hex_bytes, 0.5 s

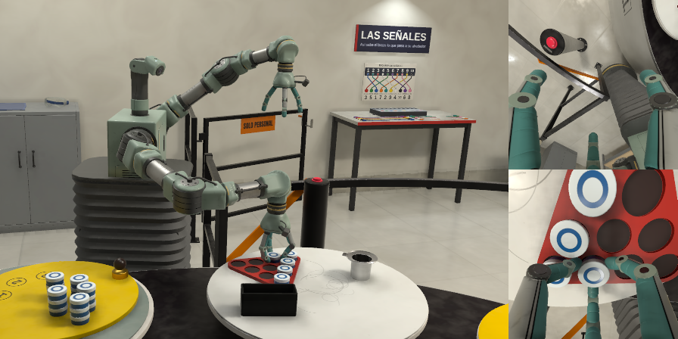R 92 723 1656, 0 100 0, -98 0 22, 40, tips 0 -28 146, 25 14 146, -25 14 146. L 125 337 2171, 0 100 0, 2 0 -100, 142, tips 0 82 147, 71 -41 147, -71 -41 147. Base. Camera 837, 1 26 97, 100 -4 0

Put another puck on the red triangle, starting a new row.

8077FC776800800800AC180077E81B8A285182876E851829800800800800800800000800800800800800800800800800800800800
